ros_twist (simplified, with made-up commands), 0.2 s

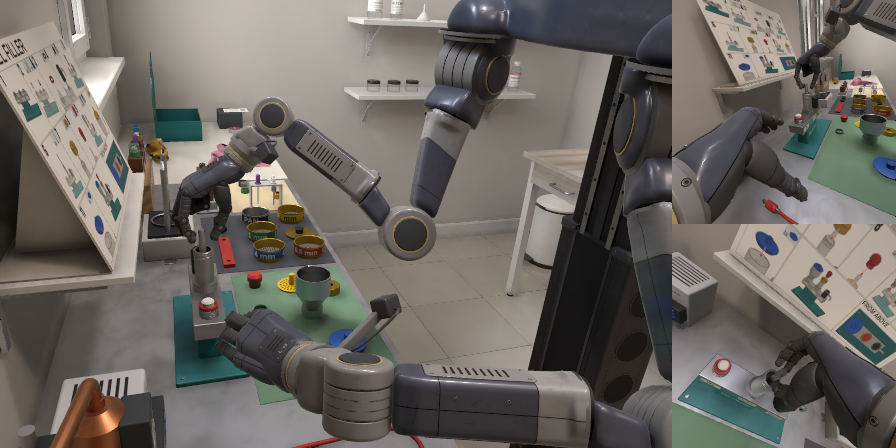R 547 -239 222, 8 3 -100, 100 1 8, 22, tips 15 28 124, 25 65 126, 6 64 125, -10 42 58, -22 41 52. L 471 46 175, -13 -66 -74, -67 61 -42, 96, tips 15 12 123, 21 -106 124, 4 -106 125, -13 -107 122, -28 -104 102. Base. Camera 582 624 619, -28 -87 -40, -96 29 5

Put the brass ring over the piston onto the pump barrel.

right_twist: {linear: {x: 0.000, y: 0.000, z: 0.000}, angular: {x: 0.00, y: 0.00, z: 0.00}}
right_gripper: {position: 0.059}
right_thumb: {thumb_x: -0.002, thumb_y: -0.052, thumb_z: 0.001}
right_index: {index_x: -0.001, index_y: 0.044, index_z: 0.001}
right_middle: {middle_x: 0.000, middle_y: 0.051, middle_z: 0.005}
right_ring: {ring_x: 0.001, ring_y: 0.007, ring_z: 0.004}
right_little: {little_x: 0.004, little_y: -0.004, little_z: 0.021}
left_twist: {linear: {x: 0.000, y: 0.000, z: 0.000}, angular: {x: 0.00, y: 0.00, z: 0.00}}
left_gripper: {position: 0.096}
left_thumb: {thumb_x: 0.000, thumb_y: 0.000, thumb_z: 0.000}
left_index: {index_x: 0.000, index_y: 0.000, index_z: 0.000}
left_middle: {middle_x: 0.000, middle_y: 0.000, middle_z: 0.000}
left_ring: {ring_x: 0.000, ring_y: 0.000, ring_z: 0.000}
left_little: {little_x: 0.000, little_y: 0.000, little_z: 0.000}
cmd_vel: {linear: {x: 0.000, y: 0.000}, angular: {z: 0.00}}
